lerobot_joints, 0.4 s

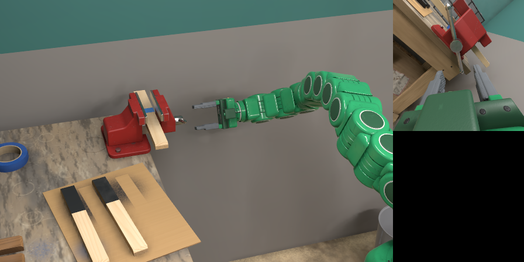R joints 60 25 22 14 75 30 168, 416 -733 903, 100 -1 0, -1 -51 86, 57. Camera 923 836 2012, -25 -78 -58, -96 29 2
{"j1.pos": 59.5, "j2.pos": 24.8, "j3.pos": 21.6, "j4.pos": 13.8, "j5.pos": 74.9, "j6.pos": 30.3, "j7.pos": 167.9, "grip.pos": 61}

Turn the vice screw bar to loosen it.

{"j1.pos": 57.3, "j2.pos": 25.5, "j3.pos": 20.0, "j4.pos": 12.9, "j5.pos": 79.6, "j6.pos": 29.6, "j7.pos": 169.5, "grip.pos": 38}
